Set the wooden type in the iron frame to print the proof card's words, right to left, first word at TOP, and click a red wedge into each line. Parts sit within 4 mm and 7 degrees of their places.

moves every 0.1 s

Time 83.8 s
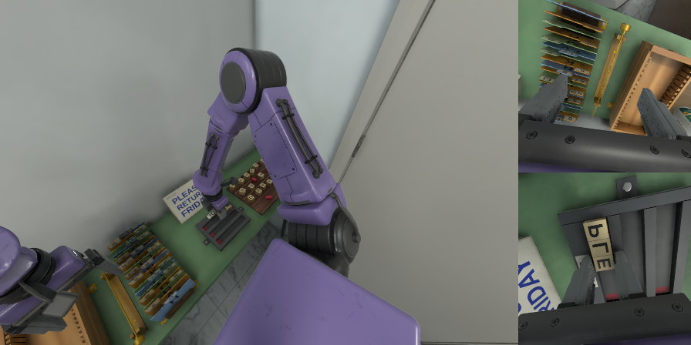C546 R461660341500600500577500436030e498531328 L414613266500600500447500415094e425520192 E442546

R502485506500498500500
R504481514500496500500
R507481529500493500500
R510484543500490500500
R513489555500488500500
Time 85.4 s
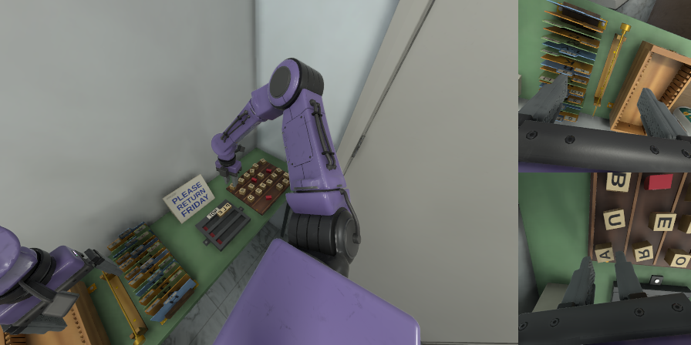C546 R470654376500600500592500460030e519540344 L414613266500600500447500415094e425520192 E442546

R500510498
R500514498
R500514498
R500512499
R500508500500500501500
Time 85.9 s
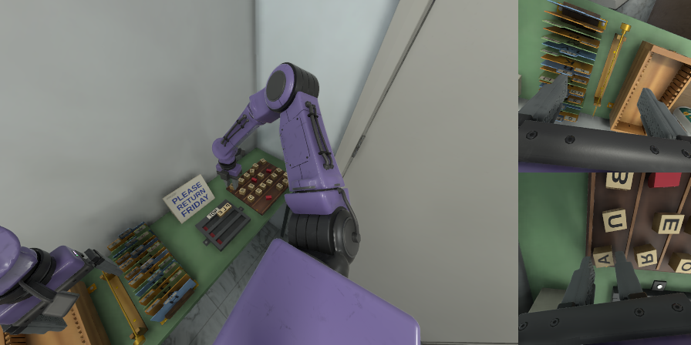C546 R470659376501600500592500461030e517542345 L414613266500600500447500415094e425520192 E442546

R500505500
hold
hold
hold
R500500500500500500483
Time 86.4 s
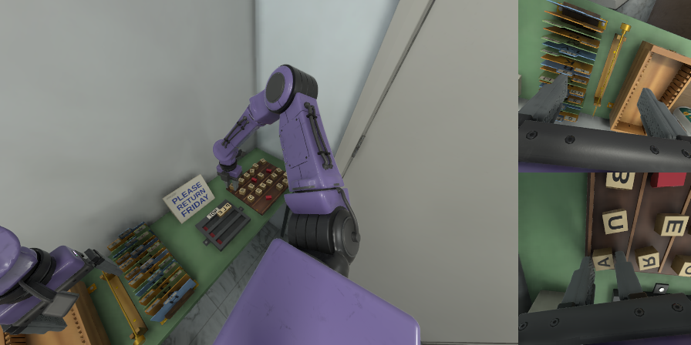C546 R470660376500600500592500461030e517543345 L414613266500600500447500415094e425520192 E442546

hold
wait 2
R500499500
R500495500
R500489499
R500482499
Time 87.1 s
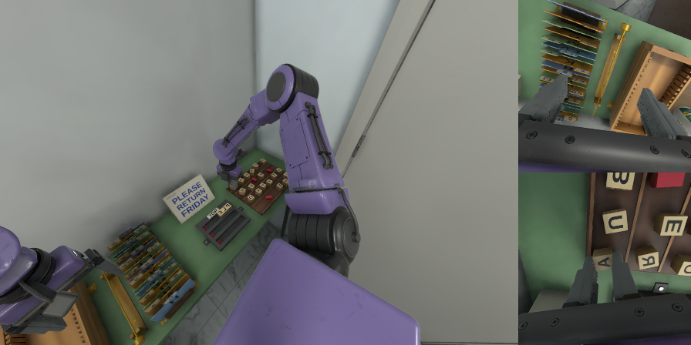C546 R470660376500600500592500461023e518542345 L414613266500600500447500415094e425520192 E442546

R500478498
R498478495500501500500
R496481488500503499500
R492487476500506499500
R488492463500508500500
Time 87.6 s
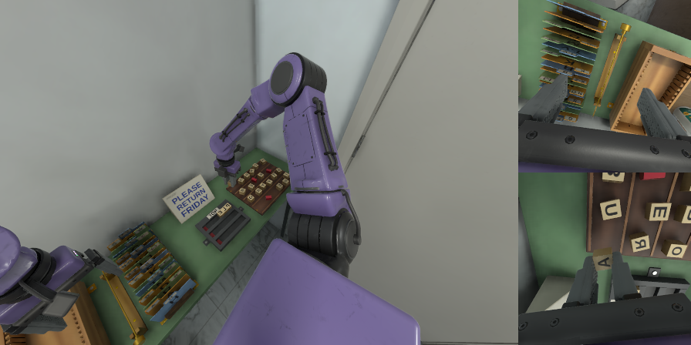C546 R469651372500600500591500458023e519536341 L414613266500600500447500415094e425520192 E442546

R484496452500510500500
R482498446500511500500
R482499443499511500500
R482501442499511500500
R483504444499511500500
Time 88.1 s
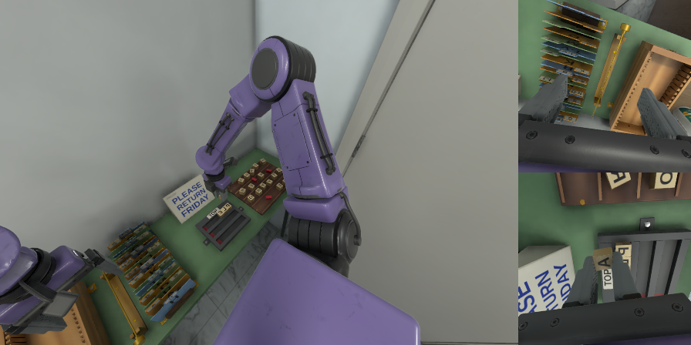C546 R462650352500600501584500445023e509529331 L414613266500600500447500415094e425520192 E442546

R484507448499510500500
R487508459500508500500
R491507471500506500500
R495505483500504500500
hold
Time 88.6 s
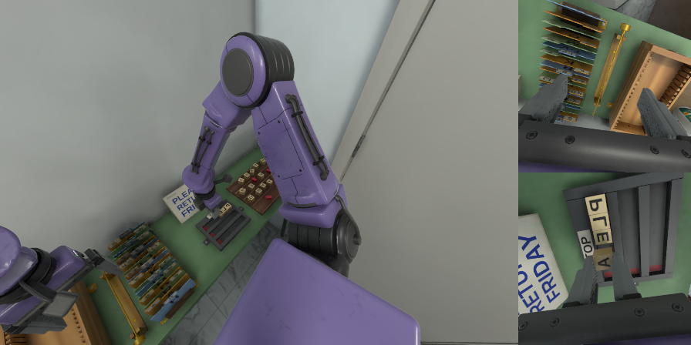C546 R457653337500600501578500437023e499526323 L414613266500600500447500415094e425520193 E442546

hold
hold
hold
R499504500
R499509500
R499513500
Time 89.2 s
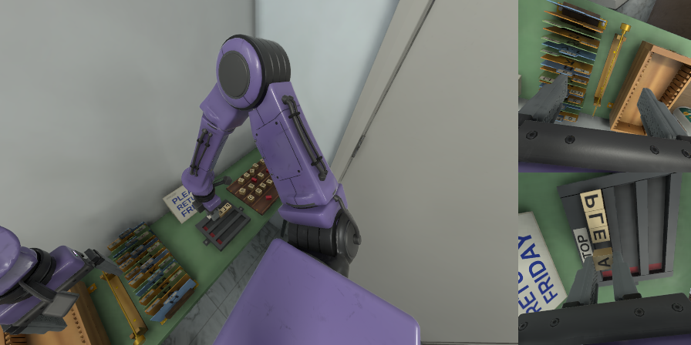C546 R456654335500600500577500436023e498527323 L414613266500600500447500415094e425520192 E442546

R500515501
R501515501
R502513502500500501500
R503510503
R503506504
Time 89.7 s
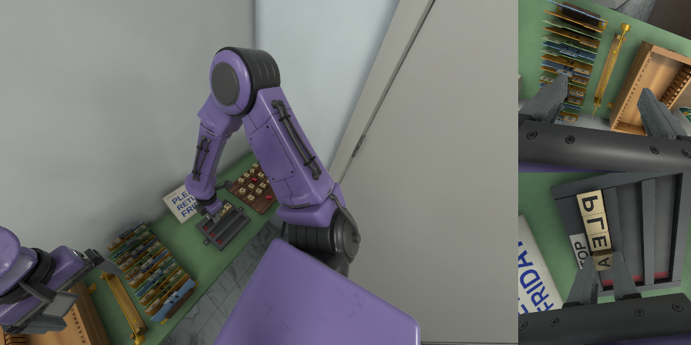C546 R457660336500600500577500436023e495530324 L414613266500600500447500415094e425520192 E442546

hold
R502502502500500500510
R501501501500500500507
hold
hold
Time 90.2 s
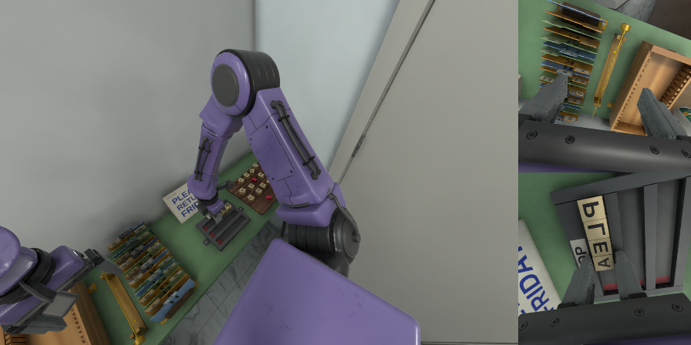C546 R457661337499600500577501436030e495531325 L414613266500600500447500415094e425520192 E442546

R500499500
R500495500
R501491500
R503485503500504500500
R507481507500509500500
R514481514500519500500
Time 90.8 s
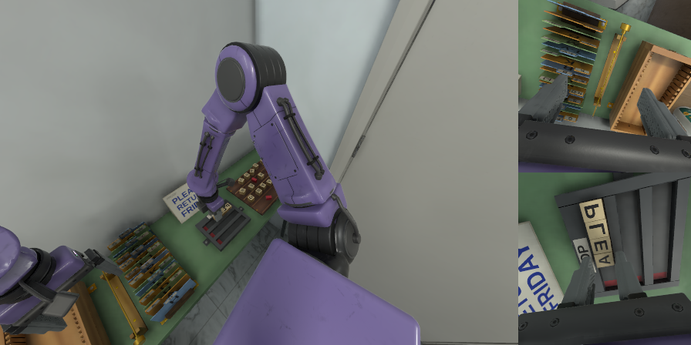C546 R458657338499600500574501433030e498529324 L414613266500600500447500415094e425520192 E442546

R522484521499529500500
R528489526499539500500
R531494530499545500500
R533497532500549499500
R534499533500551499500
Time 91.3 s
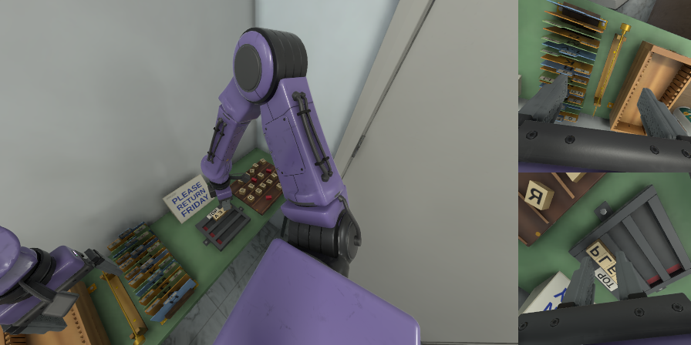C546 R467653346499600500539500408030e504525324 L414613266500600500447500415094e425520192 E442546

R534499533500551499500
R534500532500551500500
R534500532500551500500
R534500533501551500500
R534500533500551499500
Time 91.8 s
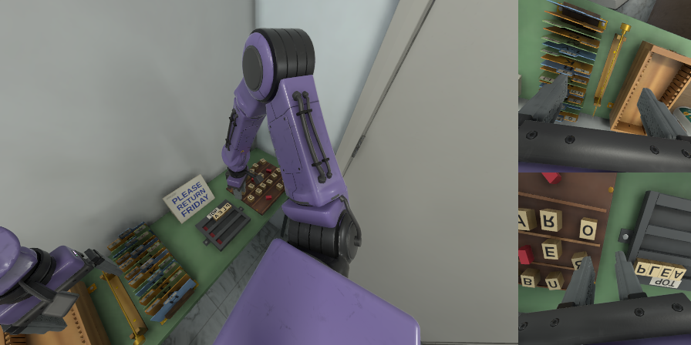C546 R482652361499600500461500408030e507525326 L414613266500600500447500415094e425520192 E442546

R534500532500551499500
R534500532500551500500
R534500532500551500500
R534499533500551500500
R534499533500551500500
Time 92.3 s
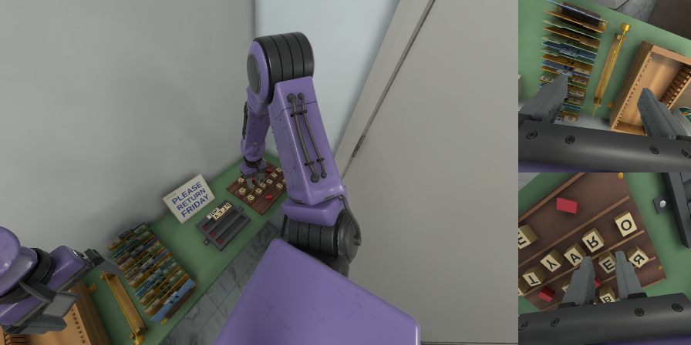C546 R495652373500600500414500450030e508527329 L414613266500600500447500415094e425520192 E442546

R534500533500551499500
R533500532501551499500
R533500532500551499500
R534500532501551500500
R534500533500551500500
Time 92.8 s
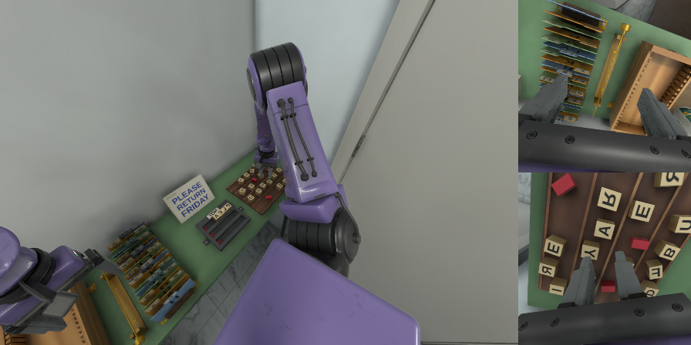C546 R510652387500600500403500526030e508532334 L414613266500600500447500415094e425520192 E442546

R534500532500551500500
R532502531500547500500
R530504529501542500500
R524505523501533500500
R517505516501523500500
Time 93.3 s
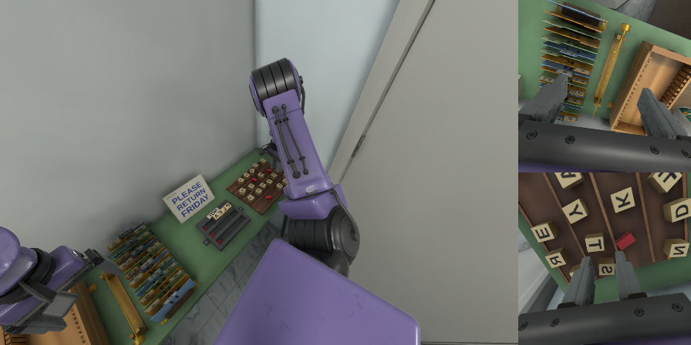C546 R522653399500600500438500578030e508539341 L414613266500600500447500415094e425520192 E442546

R510503509500513500500
hold
hold
hold
hold
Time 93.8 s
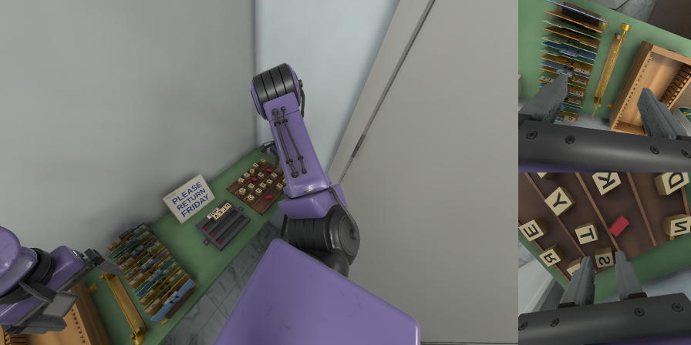C546 R525654401500600500447500585030e509542342 L414613266500600500447500415094e425520192 E442546

R500506499
R500511499
R500515500
R500514500
R500511500
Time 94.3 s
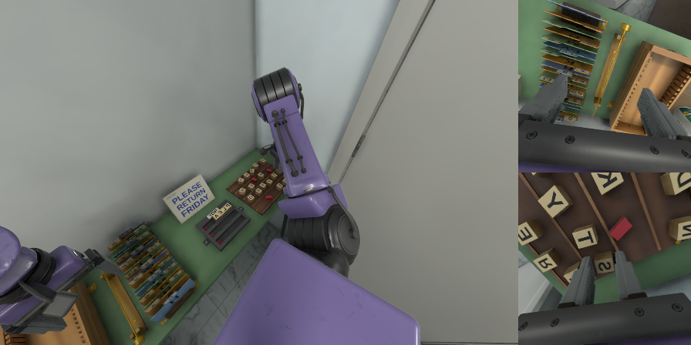C546 R525659401500600500447500585030e509544344 L414613266500600500447500415094e425520192 E442546

R500508500
R500505500
hold
hold
hold
R500500500501500500483
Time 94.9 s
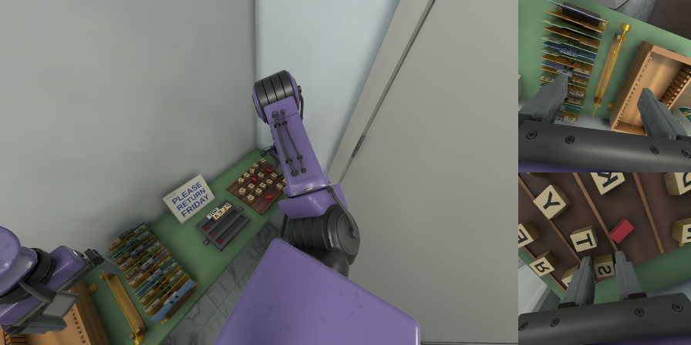C546 R525660401500600500447500585030e509545345 L414613266500600500447500415094e425520192 E442546

hold
hold
hold
R500497500
R500492499
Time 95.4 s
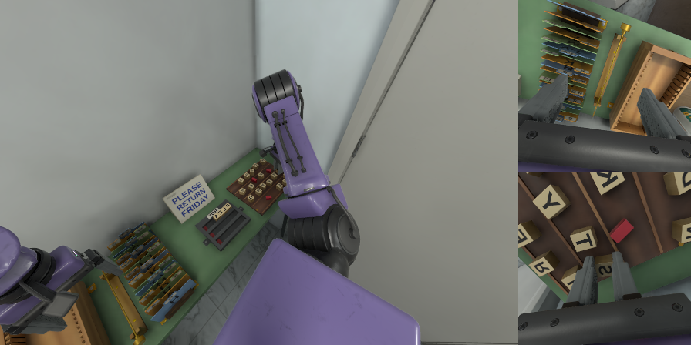C546 R525660401500600501447500585023e509545344 L414613266500600500447500415094e425520192 E442546

R500486499
R500479499
R497477497
R493478493500499500500
R483484484499497500500
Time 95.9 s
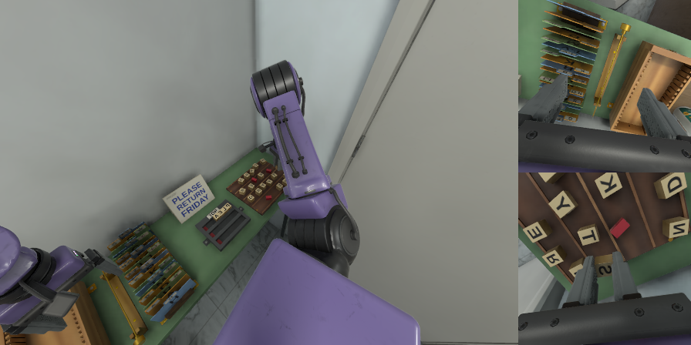C546 R523652400500600501446499584023e509540341 L414613266500600500447500415094e425520192 E442546

R471490472499496500500
R460494462499494500500
R453497454500494500500
R450499450500494500500
R448500448500494500500e470485464
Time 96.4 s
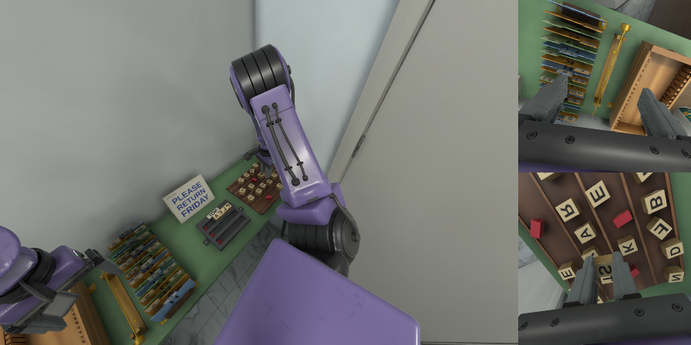C546 R507650384500600501440499580023e501532331 L414613266500600500447500415094e425520192 E442546

R448500447499494500500e471487462
R447500447499493500500
R447500447499493500500
R448500447500493500500
R448500448500494500500
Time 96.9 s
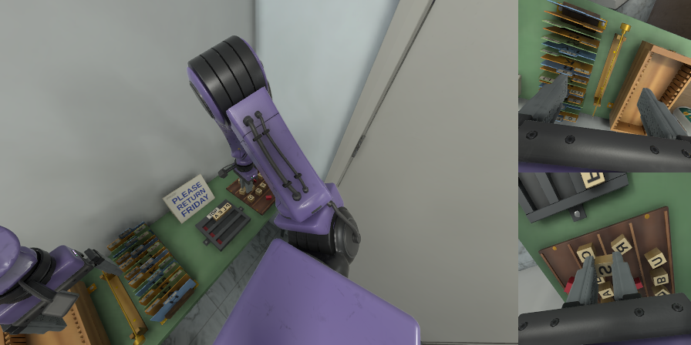C546 R485650363500600501433500574023e490528315 L414613266500600500447500415094e425520192 E442546

R448500448500494500500
R447500448499494500500
R447500448499493500500
R448502449499493501500e488499468
R450505451499494501500e493499479
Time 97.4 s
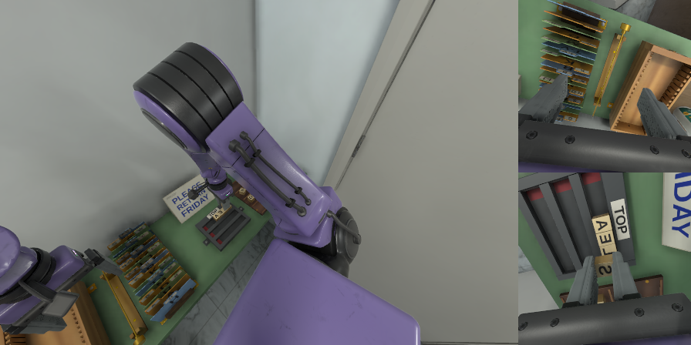C546 R464651343501600501426500568023e482527298 L414613266500600500447500415094e425520192 E442546

R457507458499495501500e497500491
R467507468499496501500e500501499
R478505480500497501500e501500503
hold
hold
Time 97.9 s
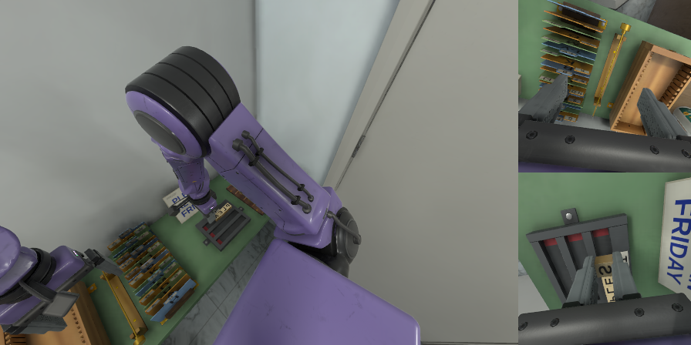C546 R453653332500600500423500564023e481527296 L414613266500600500447500415094e425520192 E442546

hold
hold
R500505500
R500510500
R500514500
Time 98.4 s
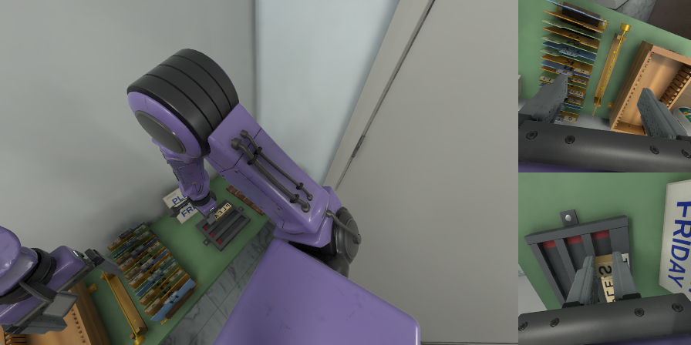C546 R453655332500600500423500564023e480528297 L414613266500600500447500415094e425520192 E442546

R500516501
R501515501
R502513502
R503509503
R503507504
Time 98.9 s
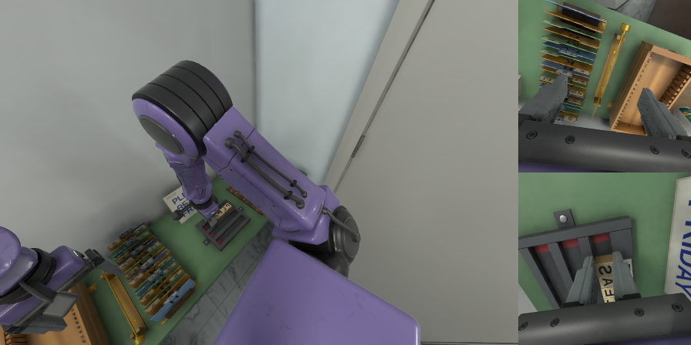C546 R454660333500600500423500564023e478531301 L414613266500600500447500415094e425520193 E442546

R502504504
R501502503500500500510
R500501502500500500507
R500500500
R500496500
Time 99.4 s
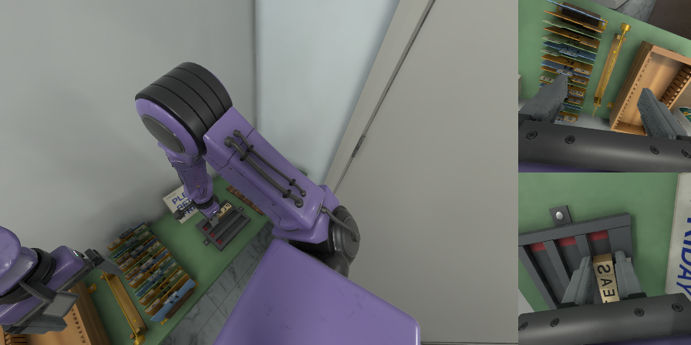C546 R454661334500600500423500564030e478532302 L414613266500600500447500415094e425520192 E442546

R501491500
R504485504
R509481510500499500500
R519481521500498500500
R528484531500497500500
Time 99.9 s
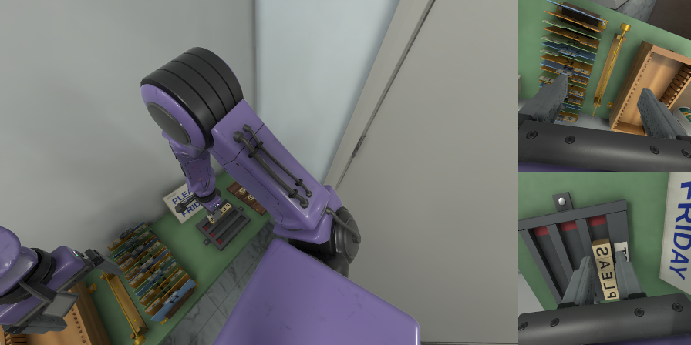C546 R458655338500600500422500563030e481528302 L414613266500600500447500415094e425520193 E442546

R536489540500497500500
R540493545500497500500
R542497548500497499500
R543499549500496499500
R543500549
